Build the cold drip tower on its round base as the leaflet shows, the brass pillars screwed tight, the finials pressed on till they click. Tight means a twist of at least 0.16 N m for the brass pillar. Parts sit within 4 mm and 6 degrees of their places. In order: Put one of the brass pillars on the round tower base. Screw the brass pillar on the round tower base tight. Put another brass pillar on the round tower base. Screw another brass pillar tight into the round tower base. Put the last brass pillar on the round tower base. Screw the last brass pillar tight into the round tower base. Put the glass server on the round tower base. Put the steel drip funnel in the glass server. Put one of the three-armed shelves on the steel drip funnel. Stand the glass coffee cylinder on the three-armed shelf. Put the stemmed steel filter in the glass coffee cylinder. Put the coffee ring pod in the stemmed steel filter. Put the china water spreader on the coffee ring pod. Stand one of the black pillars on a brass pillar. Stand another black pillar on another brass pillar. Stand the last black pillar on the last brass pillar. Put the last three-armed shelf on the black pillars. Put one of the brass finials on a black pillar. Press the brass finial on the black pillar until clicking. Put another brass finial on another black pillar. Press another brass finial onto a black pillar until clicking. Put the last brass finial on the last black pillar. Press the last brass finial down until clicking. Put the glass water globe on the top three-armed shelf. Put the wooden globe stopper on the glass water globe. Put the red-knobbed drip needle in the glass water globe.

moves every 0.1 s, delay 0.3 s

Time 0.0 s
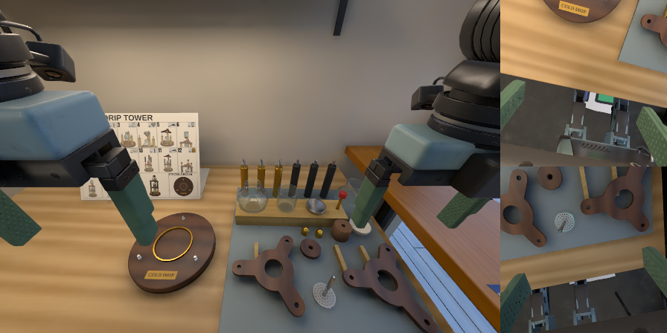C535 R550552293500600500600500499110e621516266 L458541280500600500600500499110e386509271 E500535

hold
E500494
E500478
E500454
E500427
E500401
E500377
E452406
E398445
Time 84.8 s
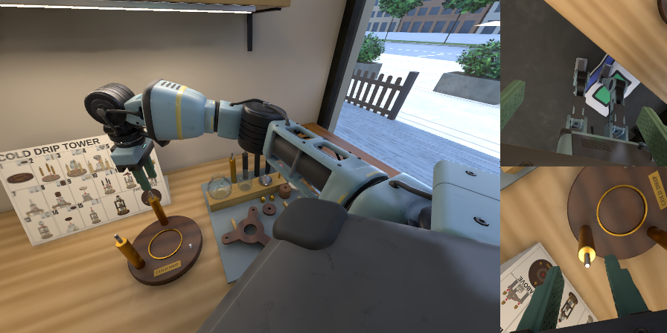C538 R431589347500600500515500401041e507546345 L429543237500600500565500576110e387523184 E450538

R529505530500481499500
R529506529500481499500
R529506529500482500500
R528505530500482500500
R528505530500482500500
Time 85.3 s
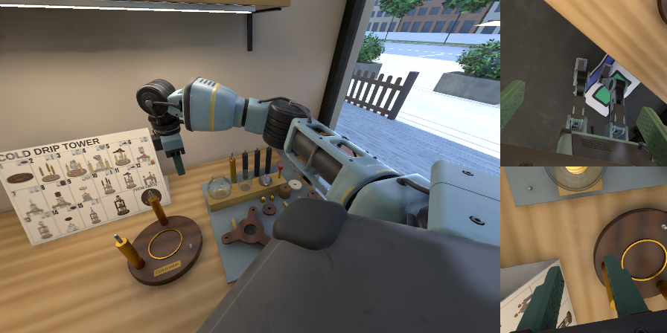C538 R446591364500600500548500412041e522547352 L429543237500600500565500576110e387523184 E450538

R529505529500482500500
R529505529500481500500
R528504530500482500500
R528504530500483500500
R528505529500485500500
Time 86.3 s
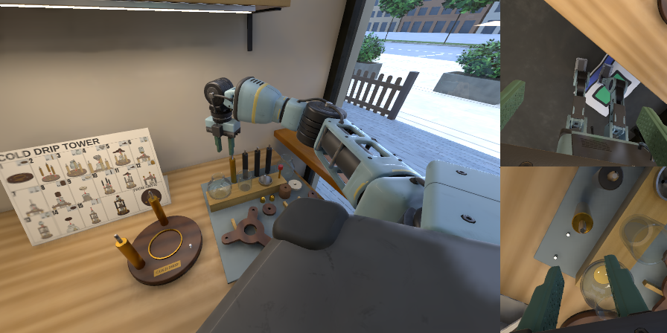C538 R477596395500600500591500458041e543549356 L429543237500600500565500576110e387523184 E450538

hold
R503506505
R506514510
R505522509
R502527504
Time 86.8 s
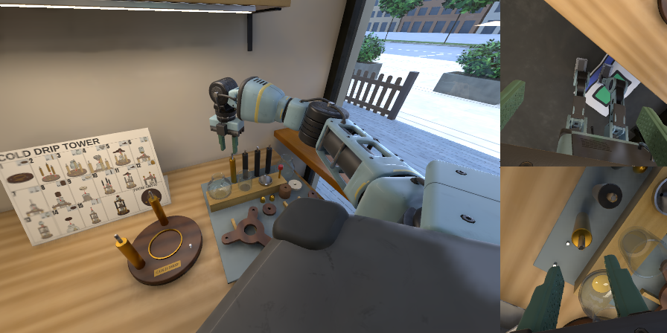C538 R479596398500600501591500459041e544549356 L429543237500600500565500576110e387523184 E450538

R501529501e500508500
R500528500
R500523500
R500517500
R500509500
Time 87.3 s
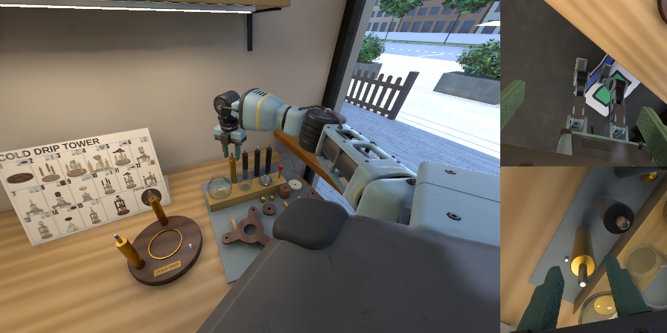C538 R481609401501600501591500459041e544554356 L429543237500600500565500576110e387523184 E450538

R500505500
hold
hold
R500500500500500500474
hold
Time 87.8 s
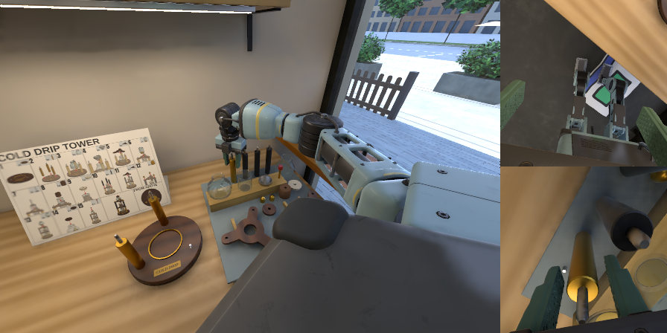C538 R481617401500600501591500459041e544557356 L429543237500600500565500576110e387523184 E450538

hold
hold
hold
hold
R500493500
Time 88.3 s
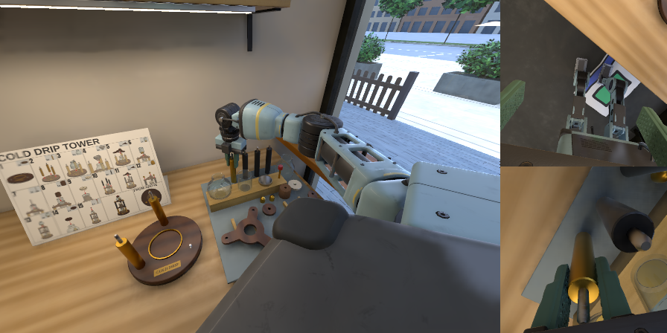C538 R481617401500600501591500459024e544557356 L429543237500600500565500576110e387523184 E450538

R500485500
R500478499
R500473499500499500500
R498464496500495500500
R497458492500490500500
R495457487500485499500
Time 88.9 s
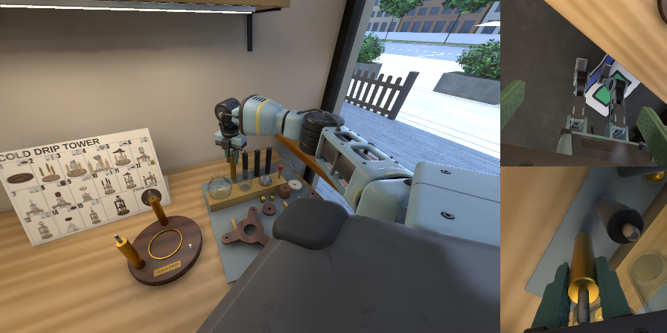C538 R481611401500600501591500459024e544555356 L429543237500600500565500576110e387523184 E450538

R493459481499482499500
R490463475499481500500
R489467471500481500500
R488473466500481500500
R486478462499481500500
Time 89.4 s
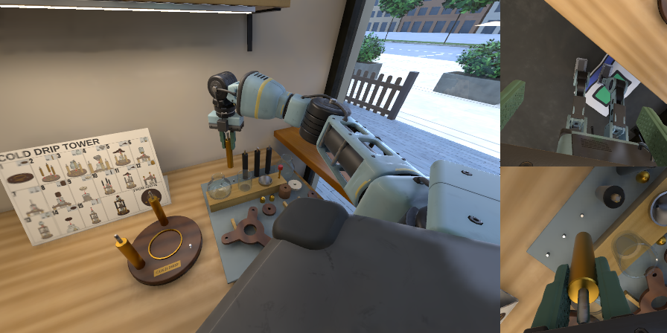C538 R479590395501600501598499480024e544547356 L429543237500600500565500576110e387523184 E450538

R485486459499481500500e497493499
R484494458500482500500
R485502458500482500500
R485509458499481500500
R485515460499481500500
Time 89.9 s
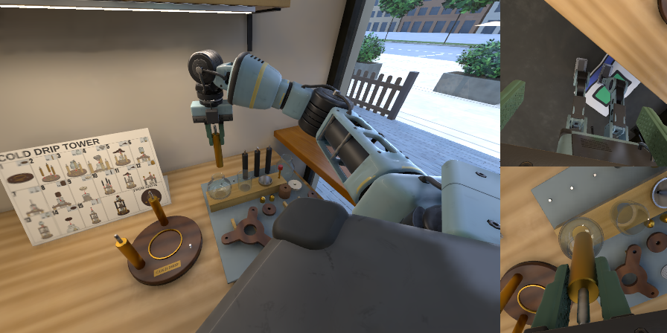C538 R472576376500600500599500516024e543542356 L429543237500600500565500576110e387523184 E450538

R486520462499481500500
R487525464500481500500
R488528466500482500500
R489531468499482500500
R489532469499481500500e487511498
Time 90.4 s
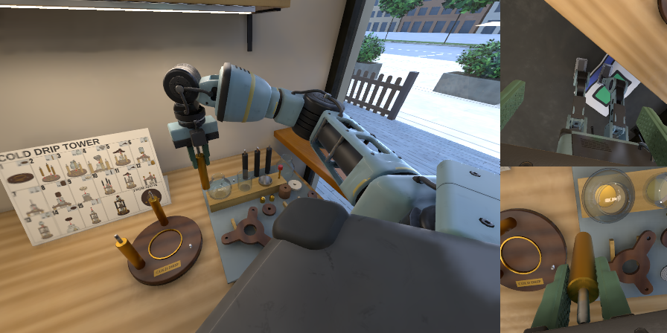C538 R463582353500600500587500550024e539545356 L429543237500600500565500576110e387523184 E450538

R489532471500482500500
R490531473500485500500
R493525478500491500500
R495518484500496500500
R497509492
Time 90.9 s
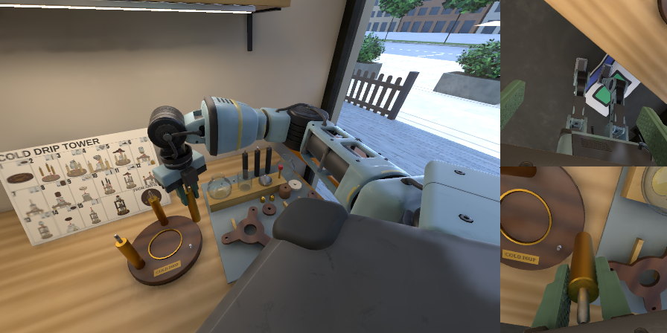C538 R457599335500600500564500577024e532551354 L429543237500600500565500576110e387523184 E450538

hold
hold
hold
hold
R500500500
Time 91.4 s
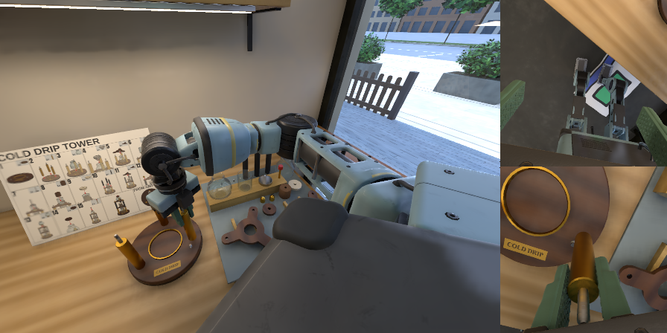C538 R454608328500600500556500583024e527556353 L429543237500600500565500576110e387523184 E450538

R500500498
R499501496
R499501495500500501500
R499501495
R500500495
R500500495
R499501495
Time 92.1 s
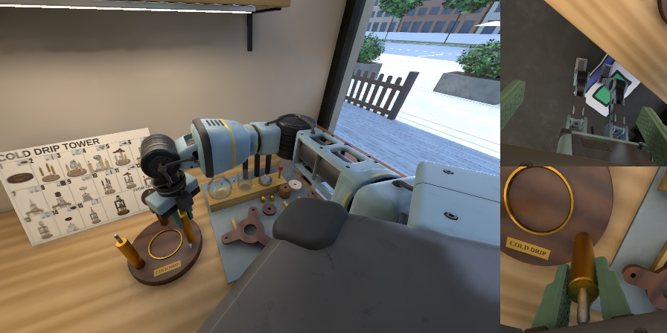C538 R454608326500600500557500582024e527556353 L429543237500600500565500576110e387523184 E450538

R499501495
R499501496
R500502497
R500503498
R500503499
